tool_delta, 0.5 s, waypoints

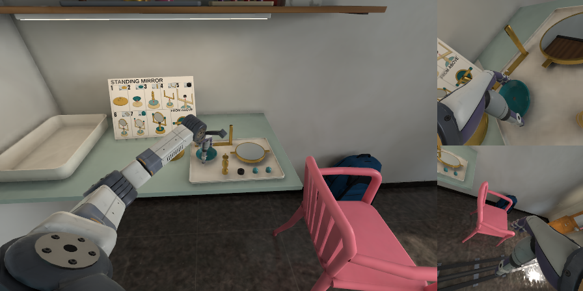R 434 265 53, 0 100 0, 44 0 90, 96, tips 15 -12 123, 21 106 124, 4 106 125, -13 107 122, -28 104 102. L -55 546 687, -1 100 0, -18 0 -98, 87, tips 15 6 125, 24 -98 125, 6 -95 125, -10 -40 59, -21 -40 53. Base. Head 36 36. Camera 569, 0 59 81, 100 0 0

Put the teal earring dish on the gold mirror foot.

R500500500t500500500i500500500r500500500 L492500436500500500485t500482503i499510501m500506500r500498497l500499497 B500500500 E499500
